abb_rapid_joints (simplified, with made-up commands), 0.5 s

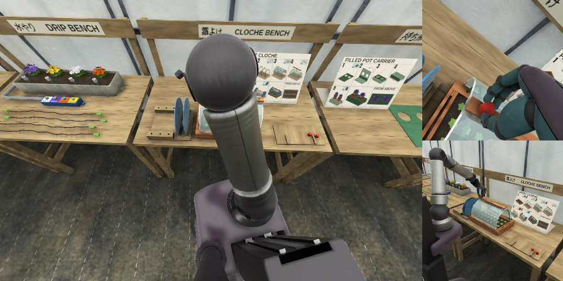R joints -33 26 -32 102 0 21 23, 595 45 244, -1 0 -100, 97 -26 -1, 12, tips 16 33 124, 24 61 125, 6 59 125, -10 43 56, -22 42 50. Torso joints 737. Base. Camera 8 140 787, 50 -11 -86, -21 -98 0
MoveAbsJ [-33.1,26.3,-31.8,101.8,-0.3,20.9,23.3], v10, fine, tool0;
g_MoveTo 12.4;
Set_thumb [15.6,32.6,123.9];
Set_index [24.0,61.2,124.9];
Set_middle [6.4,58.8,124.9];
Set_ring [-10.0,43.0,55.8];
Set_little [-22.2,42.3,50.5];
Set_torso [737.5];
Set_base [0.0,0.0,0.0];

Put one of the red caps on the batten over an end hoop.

MoveAbsJ [-33.0,26.9,-31.6,101.8,-0.2,20.5,23.4], v10, fine, tool0;
g_MoveTo 17.3;
Set_thumb [15.4,28.8,124.3];
Set_index [23.8,65.1,125.3];
Set_middle [6.5,62.5,124.9];
Set_ring [-10.1,43.1,55.7];
Set_little [-21.8,41.8,50.9];
Set_base [0.1,-0.1,0.0];
